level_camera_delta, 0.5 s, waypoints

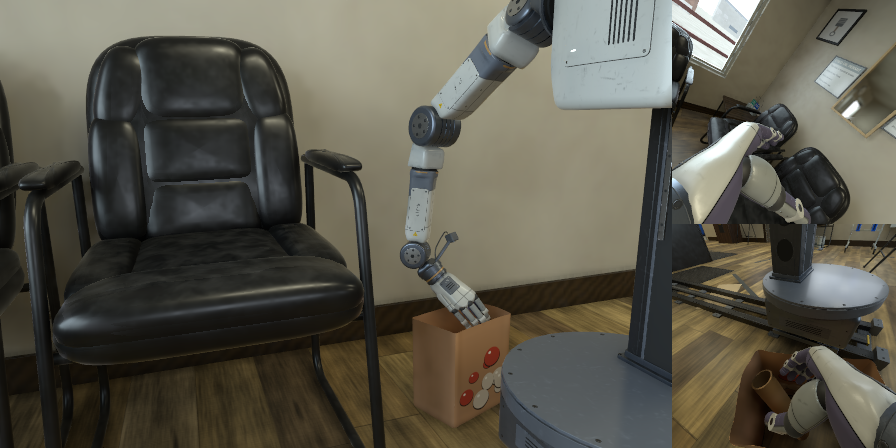R 345 512 1224, 48 82 33, 43 10 -89, 56, tips 15 11 125, 21 82 125, 4 82 126, -12 83 121, -27 84 110. L -47 -403 588, -14 22 96, 99 5 13, 96, tips 15 12 123, 21 -106 124, 4 -106 125, -13 -107 122, -28 -104 102. Camera 743, -1 21 98, 100 3 0

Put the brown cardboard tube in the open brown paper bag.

R501389500500500500540t500478499i500521500m500523500r500524500l500520493 L500500500
